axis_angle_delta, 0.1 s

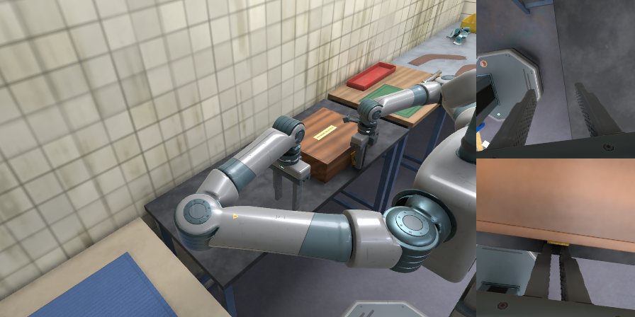R 456 -292 26, 0 0 -100, 0 -100 0, 13. L 426 200 188, 0 0 -100, 100 0 0, 60. Base. Camera -58 763 933, 62 -49 -61, -67 -74 -8

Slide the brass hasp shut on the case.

right position: 1.6 -0.1 -0.6; rotation: -0.23 0.97 -0.01 0.2
left position: 0.0 0.0 0.1
